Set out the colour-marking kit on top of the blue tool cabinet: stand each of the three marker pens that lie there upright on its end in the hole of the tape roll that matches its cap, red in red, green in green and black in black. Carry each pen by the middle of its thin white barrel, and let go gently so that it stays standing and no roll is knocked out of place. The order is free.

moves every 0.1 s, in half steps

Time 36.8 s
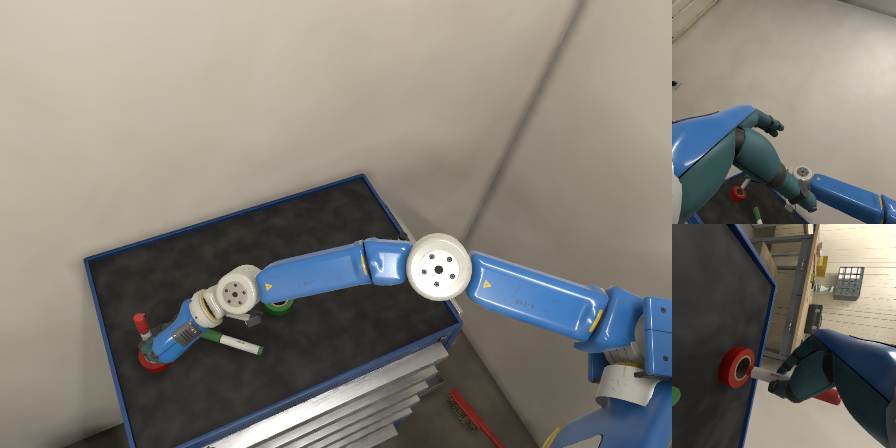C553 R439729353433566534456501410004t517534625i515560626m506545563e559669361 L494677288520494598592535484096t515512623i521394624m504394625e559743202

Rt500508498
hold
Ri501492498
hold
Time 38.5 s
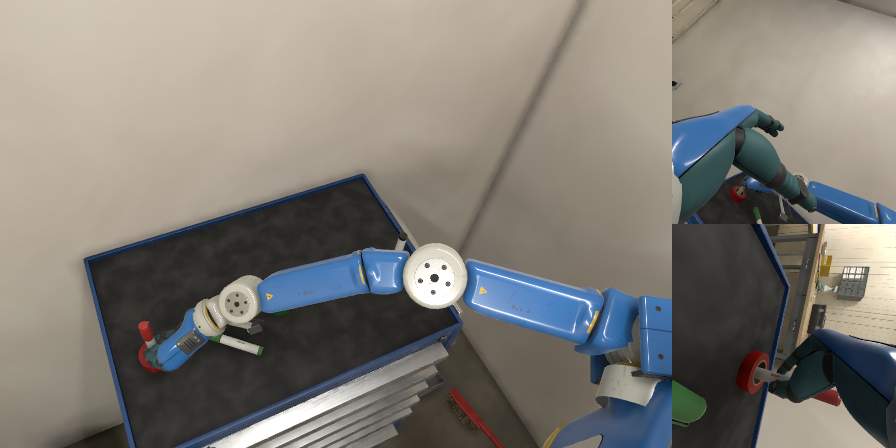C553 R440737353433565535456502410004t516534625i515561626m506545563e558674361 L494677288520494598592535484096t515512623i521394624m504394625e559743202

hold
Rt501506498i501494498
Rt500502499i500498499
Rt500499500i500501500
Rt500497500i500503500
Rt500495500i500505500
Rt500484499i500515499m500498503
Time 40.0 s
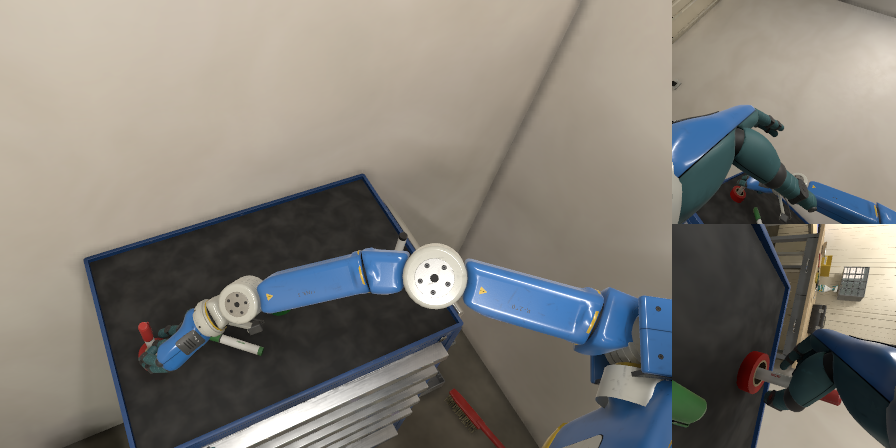C553 R440737353433566535456502410025t515519625i515575625m506543574e558674361 L494677288520494598592535484096t515512623i521394624m504394625e559743202

hold
hold
R514486496
R526474490
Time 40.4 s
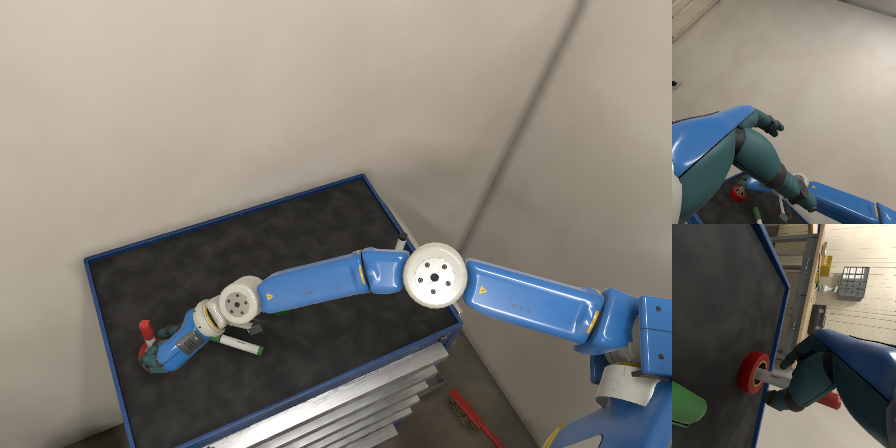C553 R440737353433566535456502410024t515520625i515575625m506543574e559673361 L494677288520494598592535484096t515512623i521394624m504394625e559743202

R550460487500498500500
R574456489500496500500
R601466506498492499500
R619486523495488496500
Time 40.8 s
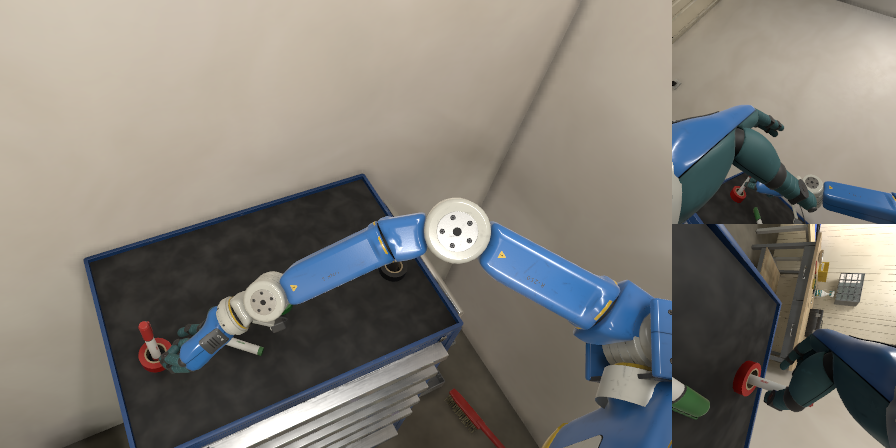C553 R450730351432565534457502410024t515520625i515575625m506543574e566656374 L494677288520494598592535484096t515512623i521394624m504394625e559743202

R625500534495484493500
R623508537495480493500
R605522533497482495500
R581536528497486495500
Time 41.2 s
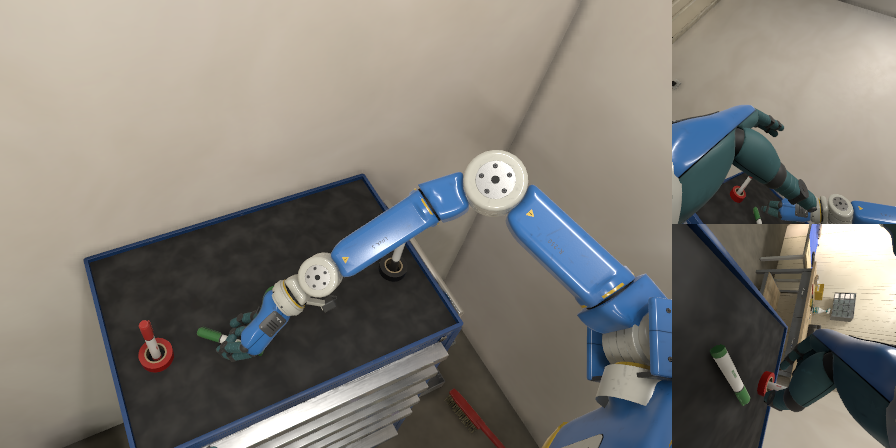C553 R476731357431568524468501405024t515520625i515575625m506543574e583654393 L494677288520494598592535484096t515512623i521394624m504394625e559743202

R548540517498490496500
R521532509
R506518502
R501506498
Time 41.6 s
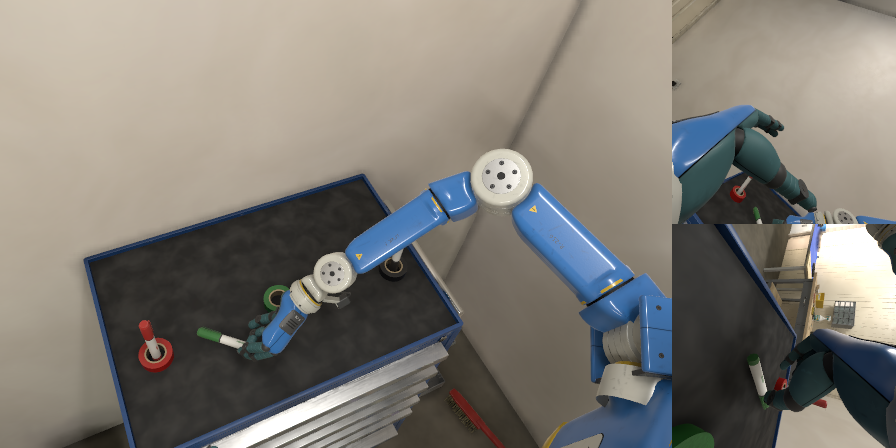C553 R482738360431570520472500404024t515520625i515575625m506543574e587660397 L494677288520494598592535484096t515512623i521394624m504394625e559743202

hold
hold
hold
R496508502t500503500i500498500
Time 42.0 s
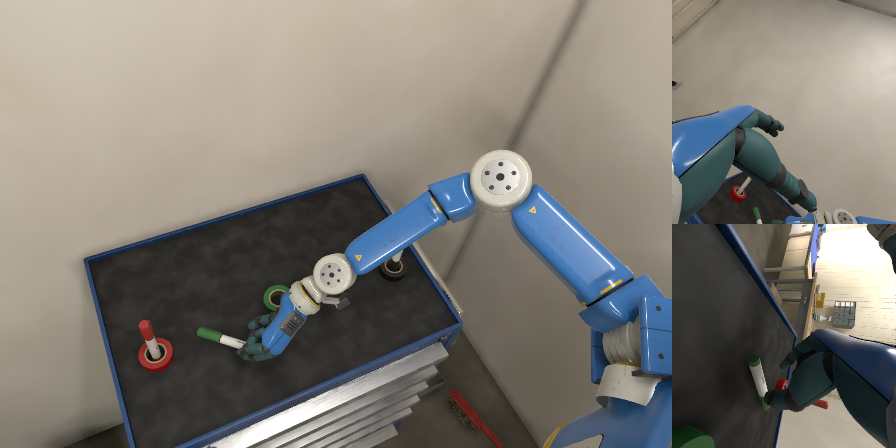C553 R482738360431570520472501404024t515520625i515575625m506543574e587660397 L494677288520494598592535484096t515512623i521394624m504394625e559743202

R489520504499500502500t500508499i500493499m500500499
R483532504t500503499i500497499m500500501
R483536504t500508498i500492498m500500499
R489530504500500500500t500501500i500499500m500500501
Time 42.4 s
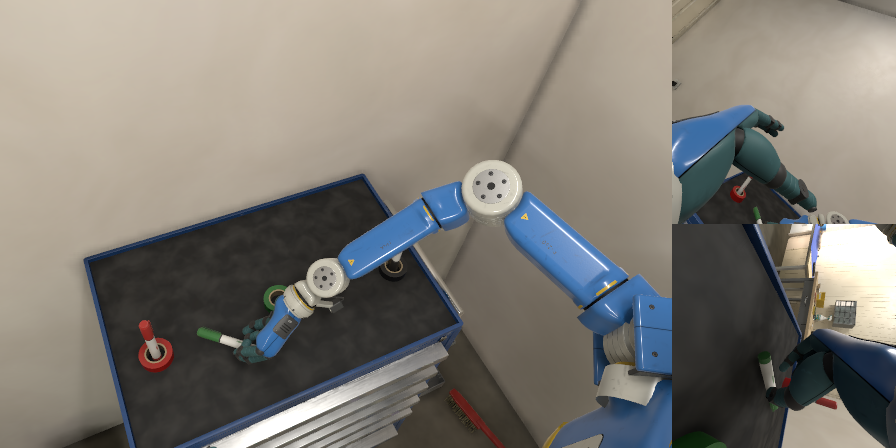C553 R479744360431569520472500404016t516525624i515570624m506543574e585667396 L494677288520494598592535484096t515512623i521394624m504394625e559743202

R494520501t500506499i500495500m500500498
R500508500t500509498i501492499m500500497
Rt500496501i500502501m500500501
hold
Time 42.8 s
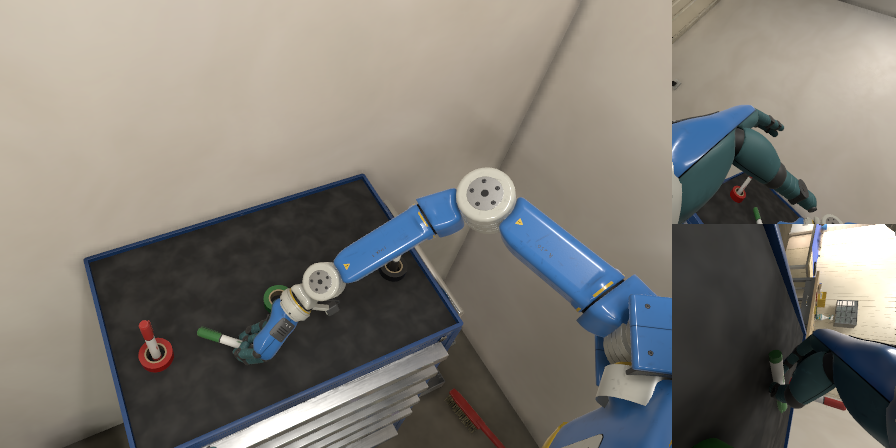C553 R478747361431570520472500404007t516532623i516564624m506543572e584670396 L494677288520494598592535484096t515512623i521394624m504394625e559743202

Rt499499502i499500502
Ri500497500
Rt500506500i500494500
Rt500506500i500493500
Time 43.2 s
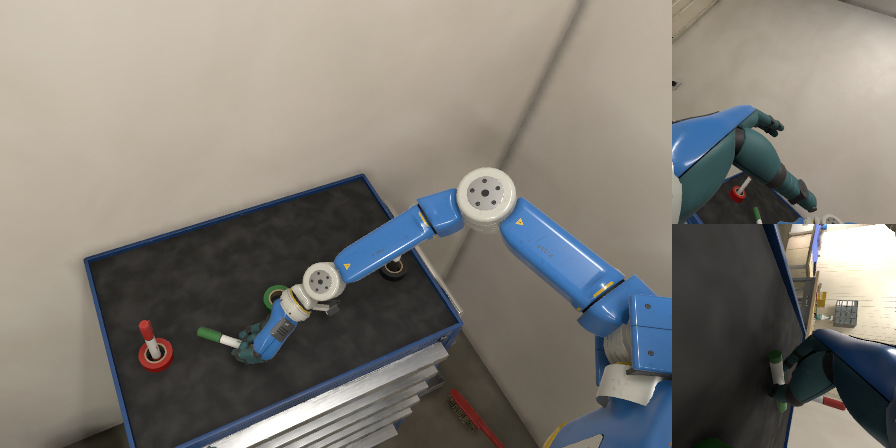C553 R478747361431570520472500404010t515529625i515565626m506543574e584670396 L494677288520494598592535484096t515512623i521394624m504394625e559743202

Rt500506500
Ri501493500
Rt501503499i501494498
Rt501508497i502489496m500500498
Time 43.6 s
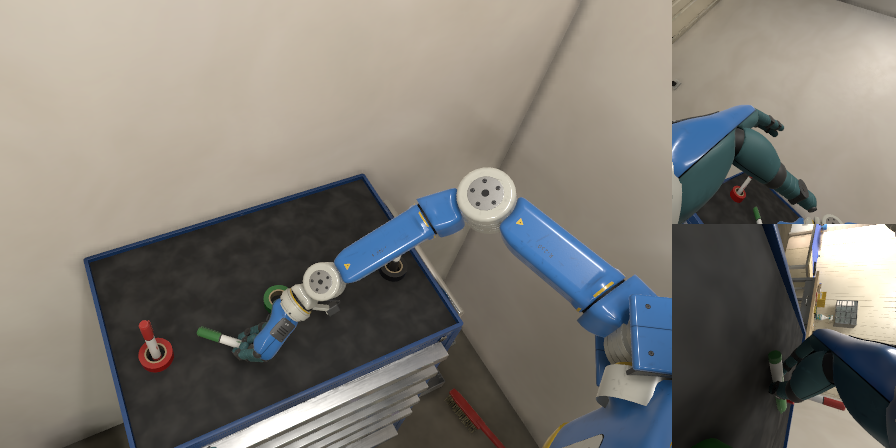C553 R478747361431570520472500404004t515533625i515561627m506543574e584670396 L494677288520494598592535484096t515512623i521394624m504394625e559743202

Rt502509497m500500497
Rt501508498i501493498
Rt501508498m500500497
Rm500500497
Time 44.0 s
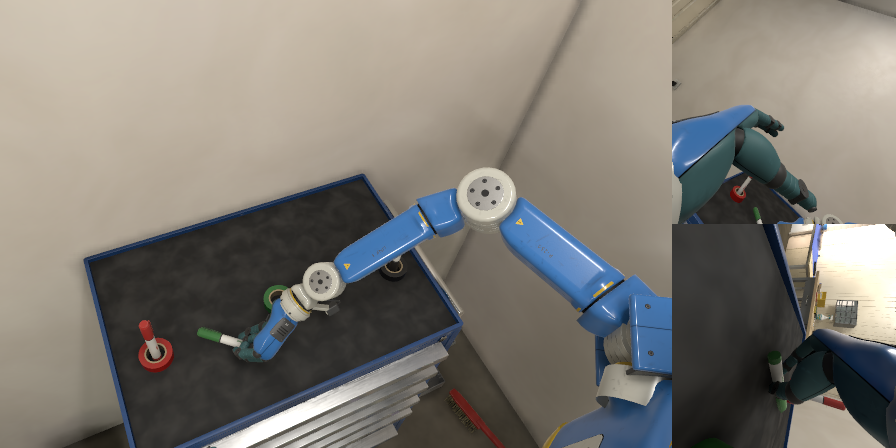C553 R478747361431570520472500404004t515533625i516560626m507543571e584670396 L494677288520494598592535484096t515512623i521394624m504394625e559743202

Rm500500497
hold
Rm500500497
hold
R500498497
Rm500500497
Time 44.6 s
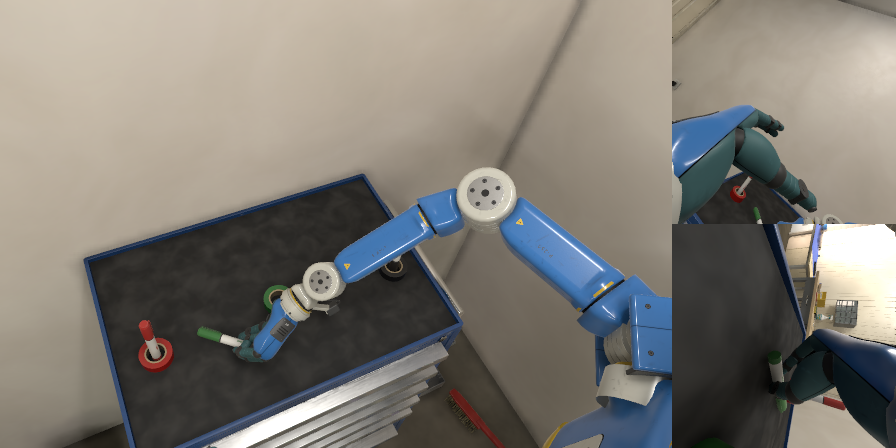C553 R478747361431570520472500404004t515533625i516560626m507544567e584670396 L494677288520494598592535484096t515512623i521394624m504394625e559743202

hold
hold
R502486501m500501499
R502472501497500500500
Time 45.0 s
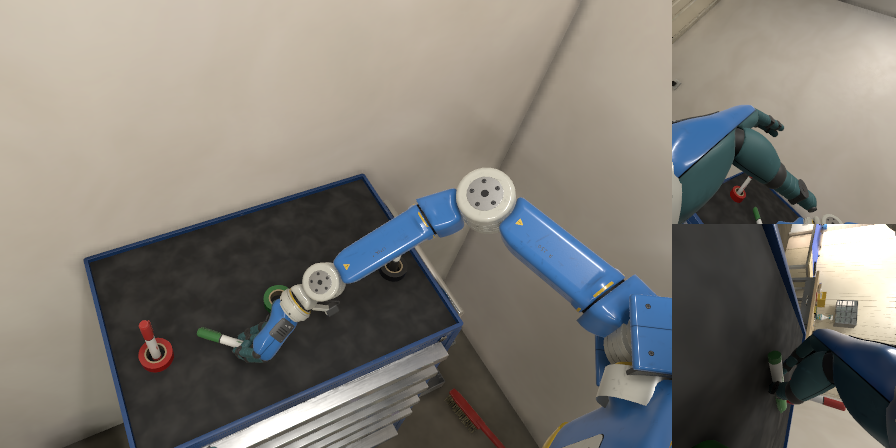C553 R478746360431570520472500404004t515533625i516560626m507544564e584669396 L494677288520494598592535484096t515512623i521394624m504394625e559743202

R502446501490506502500
R503428500481512505500
R502408501467520509500
R503402503454526509500
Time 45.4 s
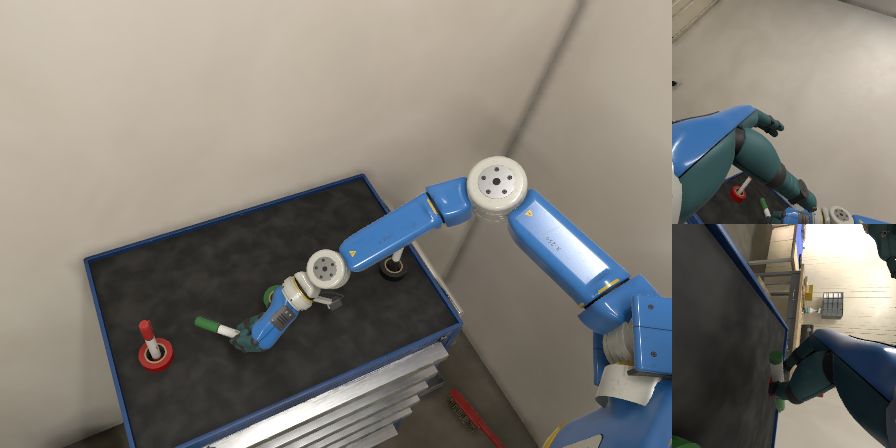C553 R478734360430570516466487407005t515533625i515560626m507545564e588665399 L494677288520494598592535484096t515512623i521394624m504394625e559743202

R503396505445532509500
R503396505444534508500t501510497i501491497
R505392507441536506500t502511497i502490497m500500499
R506394508442536504500t501513496i502488496
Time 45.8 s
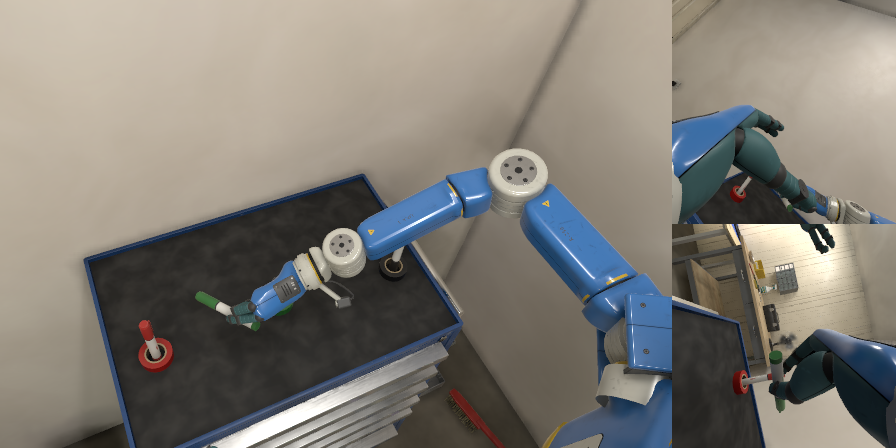C553 R478713361430571505447453429004t515533625i516560626m507545564e598667405 L494677288520494598592535484096t515512623i521394624m504394625e559743202

R510394510441536503500t501514495i502487495e536500517
R513396516440534500500t501515495i502485495
R518398525442534498500t502516494i503485494
R525404536443536494500
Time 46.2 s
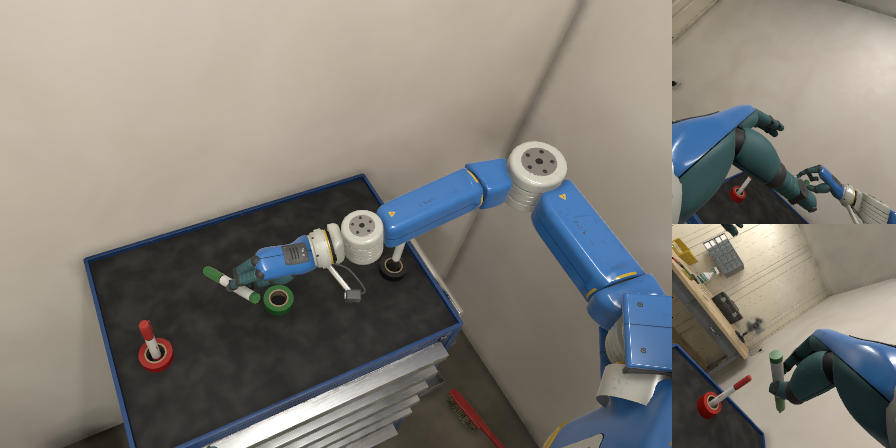C553 R480693364430571493434432468003t515534624i516560626m507545563e605664408 L494677288520494598592535484096t515512623i521394624m504394625e559743202

R533418551442536491500
R543436564444536490500
R551470576445536488500
R553504577445536485500t501513496i501486495e558496512
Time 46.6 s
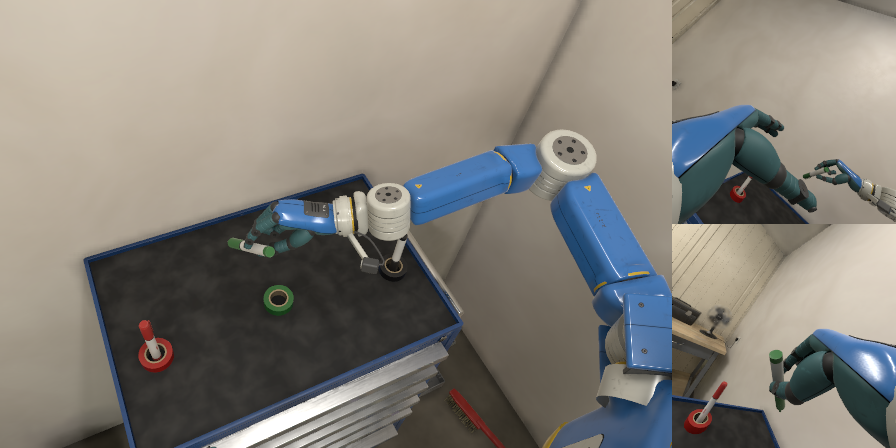C553 R488681376432571483427433514003t515534624i517560625m507545563e617660411 L494677288520494598592535484096t515512623i521394624m504394625e559743202

R544544565446536484500t501509498i500490497m500501499e542510509
R533574548447534479500t501506498i500493498m500501500e523524506
R520592529448534478500e502538504
R510598516448536475500m500500501e486540501
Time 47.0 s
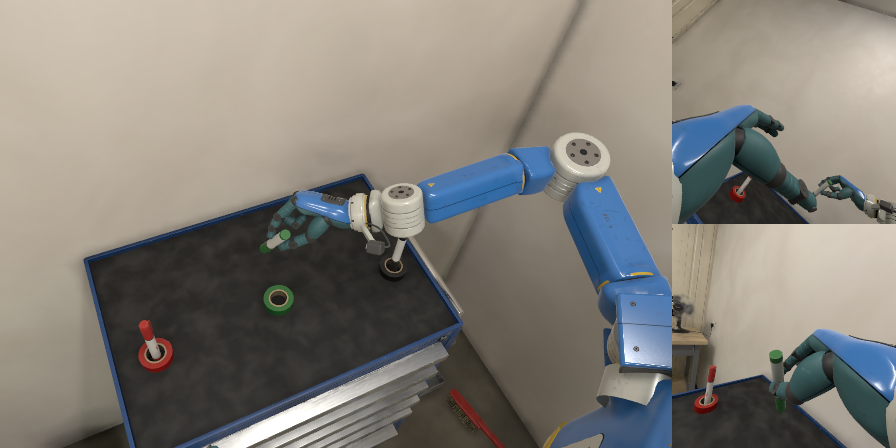C553 R495691386435571473427452549005t515533624i515560625m507545563e623663412 L494677288520494598592535484096t515512623i521394624m504394625e559743202

R505598507451536475500e477540499
R502594504454534475500t501508498i501492498e470532496
R502586501461530475500t501507498i501493498
R501572498468524479500
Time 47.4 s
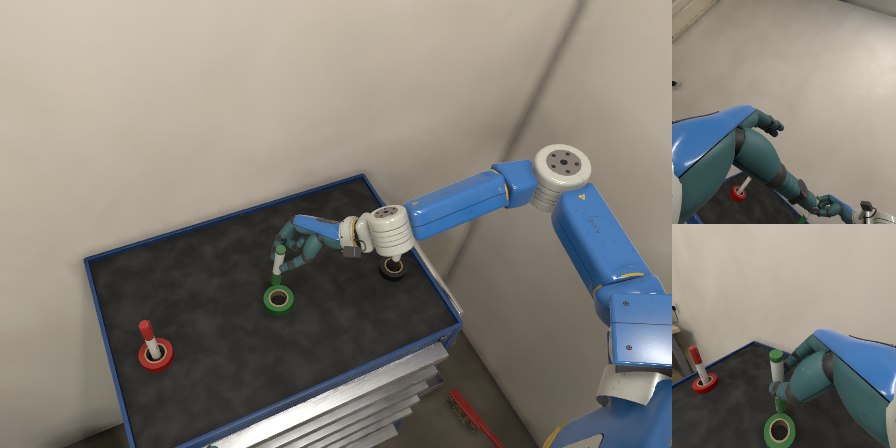C553 R495713387441571463439490578005t515533624i515560626m507545563e618670412 L494677288520494598592535484096t515512623i521394624m504394625e559743202

R503550497482514487500
R503530500492508494500
R503512500
hold
